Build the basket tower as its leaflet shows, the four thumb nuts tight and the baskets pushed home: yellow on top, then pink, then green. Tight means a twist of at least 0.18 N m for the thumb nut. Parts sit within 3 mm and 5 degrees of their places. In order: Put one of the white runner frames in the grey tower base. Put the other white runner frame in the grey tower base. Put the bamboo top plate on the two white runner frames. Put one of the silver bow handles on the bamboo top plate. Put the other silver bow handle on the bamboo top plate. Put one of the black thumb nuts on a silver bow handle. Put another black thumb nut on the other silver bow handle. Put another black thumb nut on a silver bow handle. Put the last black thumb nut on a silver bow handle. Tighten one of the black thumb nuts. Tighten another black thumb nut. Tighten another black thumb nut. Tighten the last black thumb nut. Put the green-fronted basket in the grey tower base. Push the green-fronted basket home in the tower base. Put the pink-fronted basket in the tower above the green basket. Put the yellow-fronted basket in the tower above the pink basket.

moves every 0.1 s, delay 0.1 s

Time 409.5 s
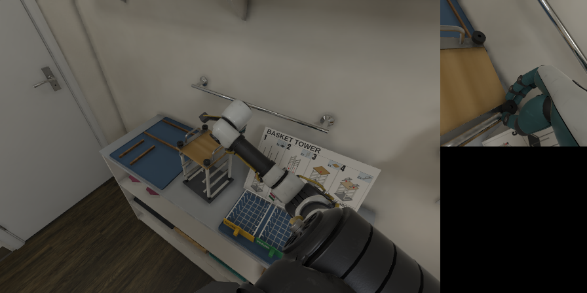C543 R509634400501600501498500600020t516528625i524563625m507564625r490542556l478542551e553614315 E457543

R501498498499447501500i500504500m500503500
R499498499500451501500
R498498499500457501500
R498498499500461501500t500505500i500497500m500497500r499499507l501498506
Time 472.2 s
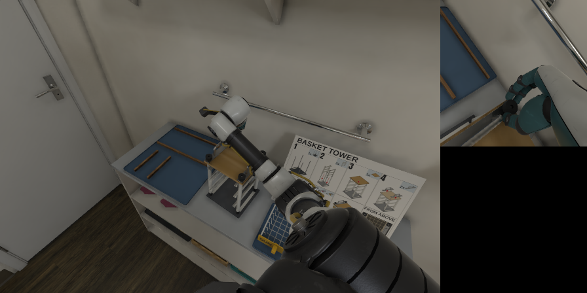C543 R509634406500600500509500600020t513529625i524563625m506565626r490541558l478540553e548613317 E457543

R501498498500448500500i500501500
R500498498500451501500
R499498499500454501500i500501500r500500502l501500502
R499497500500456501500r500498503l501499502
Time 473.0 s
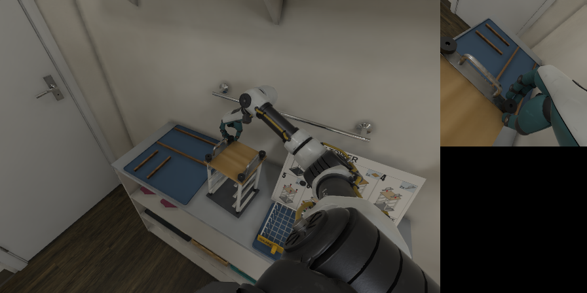C543 R509634406501600500407501537020t515529625i524565626m506564626r491540565l479539558e561595326 E457543

R498498497500483501500t501510497i499494498m500498498r499500498l500500498
Rt501512496i499495498m500498498r500500497l501500497
R500497498500501500500t500511497i499496498
R500498498500512499500t501514496i499494498m500497499r500500497l501501497
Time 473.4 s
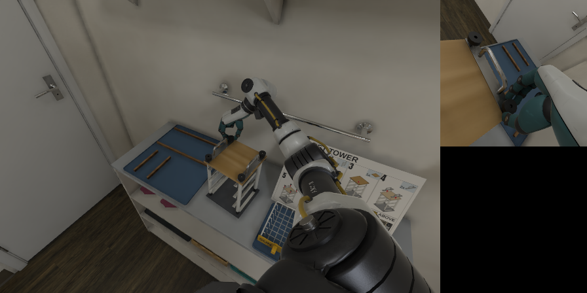C543 R509634406500600500400500507018t515530625i524564626m506562625r490541564l479539558e552594330 E457543

R500498498500528499500t501514496i499493498m500496499r500500497
R500497498501540500500t502515496i499492498m500495499l500500498
R499497498501543500500r500500497l500500498
R498497498501542501500m499495498l500500498
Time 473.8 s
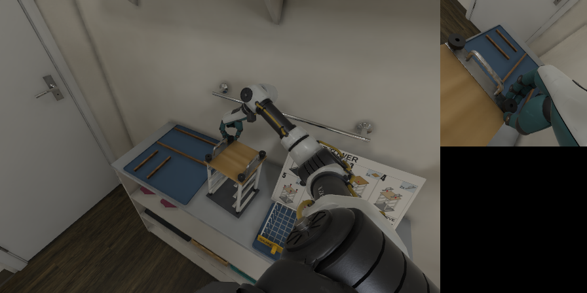C543 R509634406501600500408501540017t513531624i524564625m507563625r490540561l479540555e562595325 E457543

R498498499500544501500
R498498499500545500500t504514496r500501498l500501498
R498498499500547500500
R498498499501552500500
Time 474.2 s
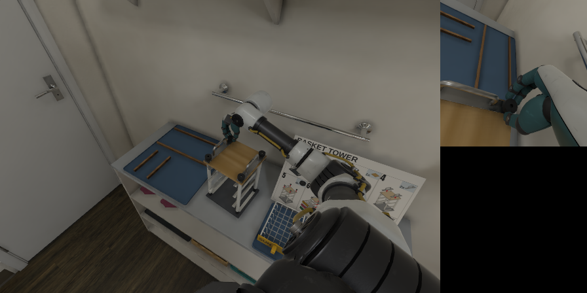C543 R509634406500600499448501585017t513531624i524563626m506562625r490541558l479540553e565600320 E457543

R498497499501554499500t505515495r499501499l500501499
R498497499500537499500
R498497499500516499500
Rt505515496r500501499
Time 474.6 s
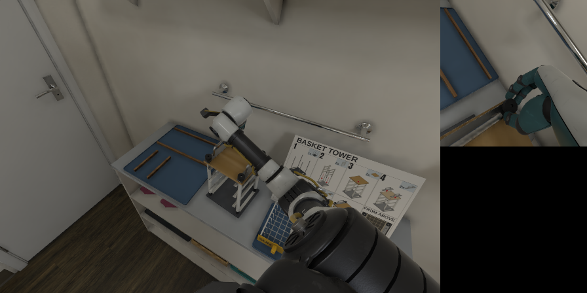C543 R509634406500600500510500599017t513531624i524564626m506562625r490542557l478542551e548613317 E457543

hold
hold
Rt503508498i499495499m500497499
R499497500499495500500t500501500i500499500m500499500
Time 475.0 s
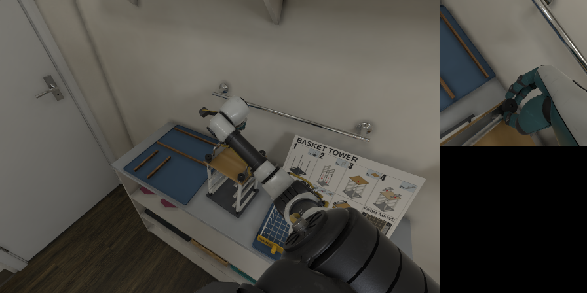C543 R509634406500600500513500599017t513531624i524564626m506562625r490543556l478542551e546614317 E457543

R499498500499476500500t500498500i500502500m500502500
R499498500500457500500t500496500i500504500m500504500
R500498498500449500500i500505500m500505500
R501498498500450500500m500503500
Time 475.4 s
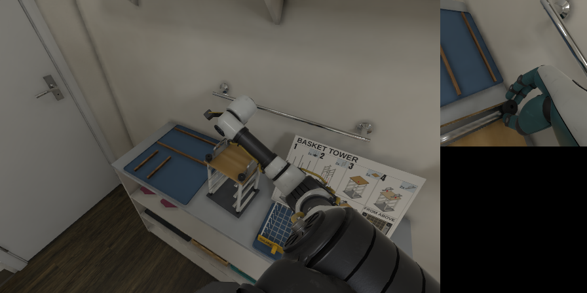C543 R509634406500600500483500599023t513527625i524565626m506565625r490543556l478542551e556609318 E457543

R500498499500453501500m500501500
R499498500500456501500t501499500r500499502l500499501
R499498500500457501500t502506500i500494500m501496500r500498510l501497509
R500498499500456500500r500498510
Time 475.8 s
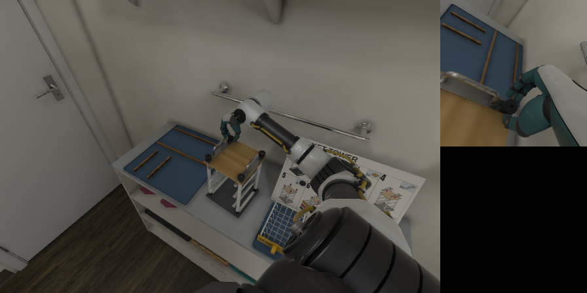C543 R508634406501600500426500567027t513526624i524569626m506567625r490542556l478542551e566596322 E457543

R500498499500456500500i500493499m501496500
R499498499500463500500t500503499i500498499m500500499r500500502
R498498498499478501500t500508497i499495498m500498498r500500499l500501499
R498498497t501513496i499493498m499496498r500500497l500500497
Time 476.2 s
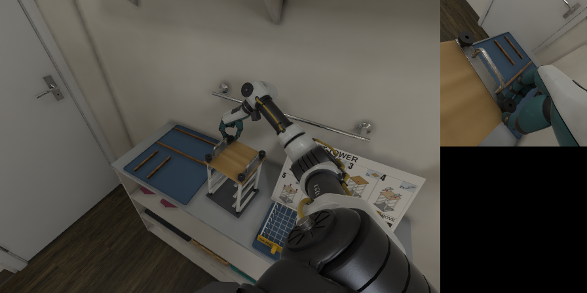C543 R509634407500600501401500514020t515529625i524564626m507564625r490540566l479539560e554595329 E457543

R499498497500500500500t501515496l501500497
R500498498501508499500m500496499r500500497l501500497
R500498498500523499500t501515496r500500497
R500498498500537500500t501512496m500498499l500500498
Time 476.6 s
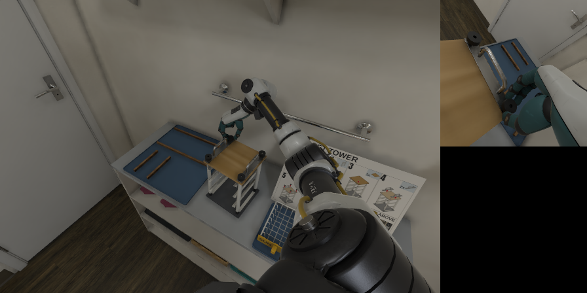C543 R509634406500600500401500511017t515530624i524563625m506562624r490540563l479539557e553595330 E457543

R499498498500543500500t502510498i499495499m500498500r500500497l500500498
R499498498501543500500l500500498
R498498498501543501500t503510497m500497499r500501497l500501498
R498498498501545501500t503512496i498494498m500496498l500501498
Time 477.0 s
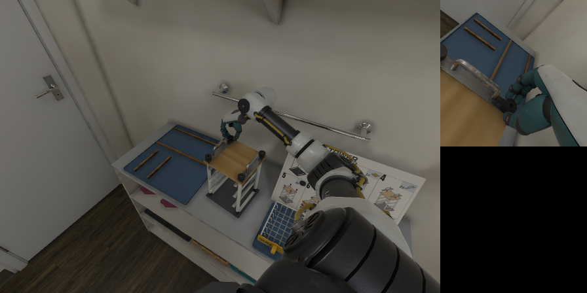C543 R509634406501600500421501562018t513530624i524563626m506563624r490540560l479539554e565596323 E457543

R498499499500547500500t504514496i498493498m500495498r500501498
R498498499500550500500l500501498
R498498499500554499500t504513497
R498498499500543499500t502506498i500497499m500498499l500501500
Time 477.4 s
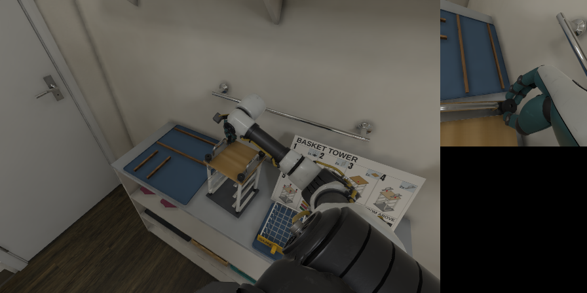C543 R509634406499600500475500597017t514530624i523563626m506562624r490541557l479540552e559606318 E457543

Rt499500500i500501500m500501500r500500501l500499501
R499498500500491499500t500498500i500502500m500502500l500499501
R500498500500464499500t501496500i500504500m500504500
R501498499500451500500
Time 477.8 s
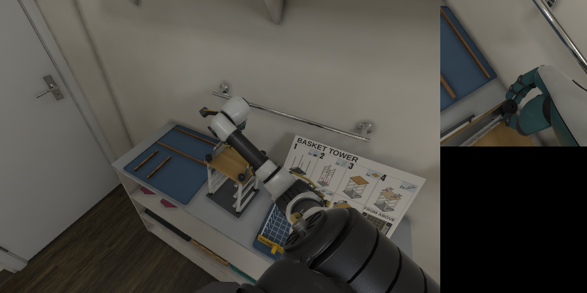C543 R509634406500600500506500600021t512528624i524564626m506564624r490541558l478540552e549613317 E457543

R501498498499449500500m500502500
R499498498499452500500i500502500r500500501l501500502
R499498499500454500500t501500500i500501500r500500502
R499498500500456501500m500501501l501499505
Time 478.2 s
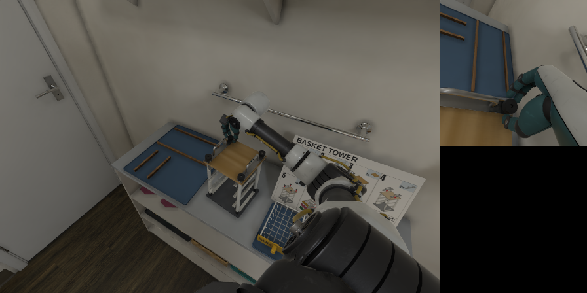C543 R509634406501600499442501581026t514526624i524568626m506567624r491541558l478540553e565599320 E457543

R500498500500457501500t501505500i500494500m500497501r500499507l500499506
R500498499500456501500
R499498499500457500500i500494500m500495500
R498497498500471500500t500501500i500498500m500499500
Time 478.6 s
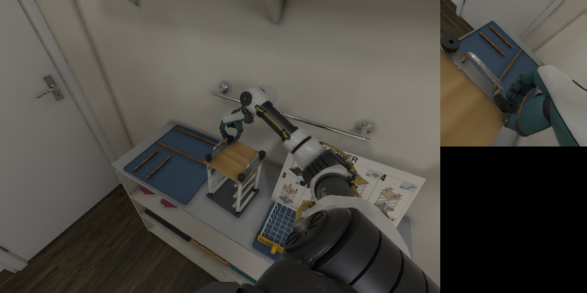C543 R509634406501600500405501533021t515528624i524565626m506565625r491540565l479539559e560595327 E457543

Rt500506498i499496498m500498499r499500499l500500499
Rt501513496i499495498m500496498r500500497l501500497
R500498498500503500500t501511497i499496498m500497498
R500498498500517500500t501508498i500497499m500499499r500500497l501501497
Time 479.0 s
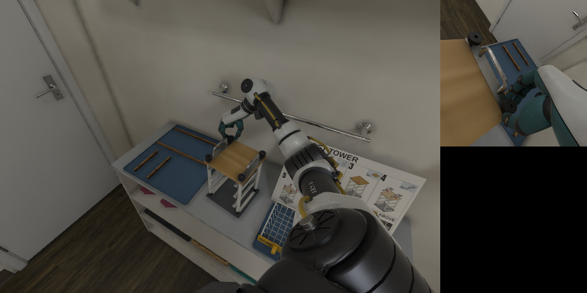C543 R509634406501600500400501508019t515529624i524563625m506563625r490540565l479539558e552594330 E457543

R500498499500533500500t501509498i499496499m500498499r500500497l501500497
R500498498500541500500
R499497498501543500500t502509498i499495499r500500497l500500498
R498497498501542501500t502510497m499496499r500500497l500500498
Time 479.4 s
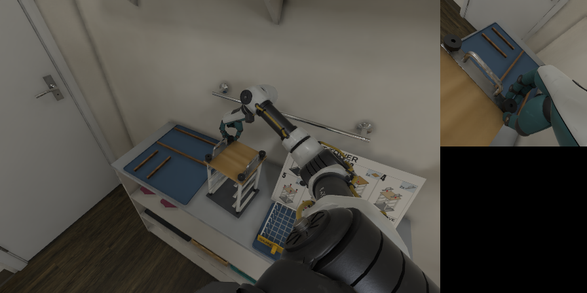C543 R509634406501600499410501544018t514530624i524564625m507563624r491540561l479539555e562595325 E457543

R498498499501544501500t503512497i499493498
R498498499500546500500t503513496m499495498r499501498l500501498
R498498499500549500500
R498498499500553500500
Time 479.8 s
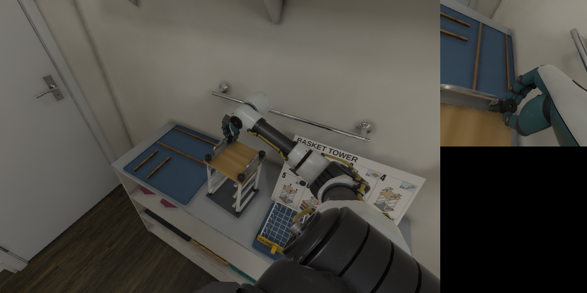C543 R509634406500600500452500588018t514530624i524563625m506563624r491540558l479540553e564601319 E457543

R498497499500550500500i499493498r500501499l500501499
R498497499500531499500
hold
Rr500502499
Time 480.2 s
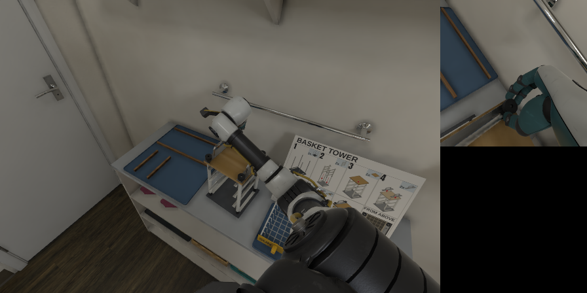C543 R509634406499600500512500599018t513530624i524563625m506563624r490541557l478541551e547613317 E457543

hold
Rt504512497i499494498l500501500
Rt502505499i500497499m500498499r500499500
R499497499500499500500t500499500i500501500m500501500l500499500
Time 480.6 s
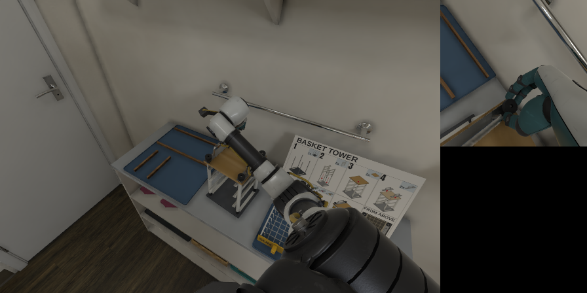C543 R509634406500600500513500599018t513530624i524563625m506563624r490543556l478541551e546614317 E457543

R499497499500483500500t500497500i500503500m500503500l500499500
R499498499500461500500t500497500i500504500m500503500
R500498499500450500500i500503500
R501498498499449500500
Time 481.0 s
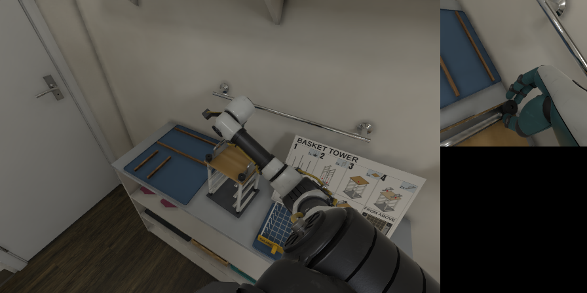C543 R509634406500600500489500599023t513527624i524565625m506565624r490542556l478541551e555610318 E457543

R501498498499452500500t501499500i500501500m500501500r500500503l501499502
R500498499500454501500i500501500m500502500r500499504l501499505
R499498500500457501500t502501500i500499500m501501501r500499508l501498506
R499498500500457501500t501504500i500495500m501497501r500499508l501499507
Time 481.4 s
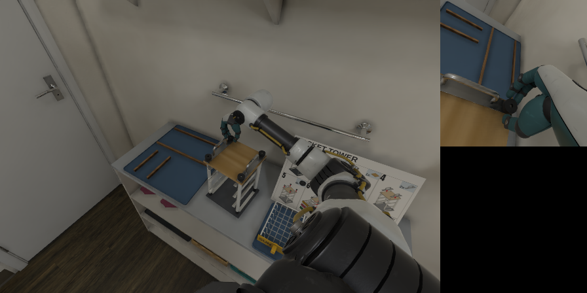C543 R509634406501600500428501570026t514526624i524568625m506567624r490541558l478540553e566597322 E457543

R499499499500456501500
R499498499500459501500t500504500i500495500m500495500l500500502
R498498498500473500500t500502500i500499500m500499500
Rt501507498i499497498m500498498r500500498l500500498
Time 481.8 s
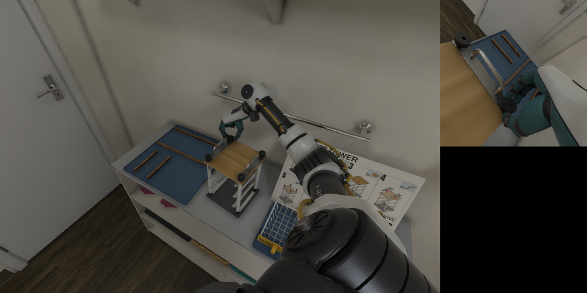C543 R509634407500600500402500518021t515528624i524564626m506564625r490540566l479539560e555595329 E457543

Rt501513496i499495498m500496498r500500497l501500497
R500498498500504500500i499496498
R500498498500518500500i499495499r500500497l501501497
R500498498500534500500t502512497r500500497
